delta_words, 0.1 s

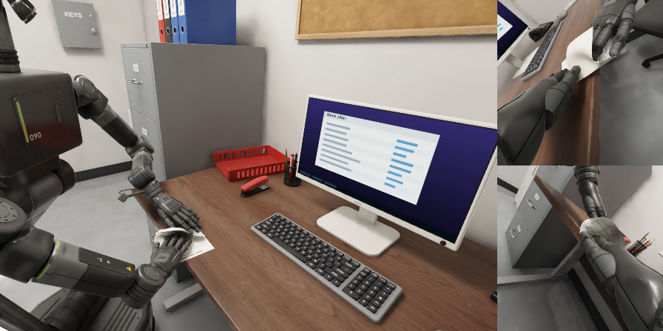R -229 611 611, 3 90 44, 5 -44 90, 30, tips 56 104 74, 25 144 96, 5 153 102, -17 145 98, -40 123 86. L -252 583 759, 16 99 -5, -87 16 47, 30, tips 56 -104 74, 27 -145 96, 4 -154 101, -17 -144 97, -40 -123 85. Camera 1285, 1 39 92, 100 -2 0

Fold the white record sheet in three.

R left 2 down 6 near 2 tipnear 2 close 15t500500501i503496503m499493508r499496504l500500499 L left 2 down 9 away 1 tipaway 1 close 1t499500501i500501502m500500501r500500500l500500500
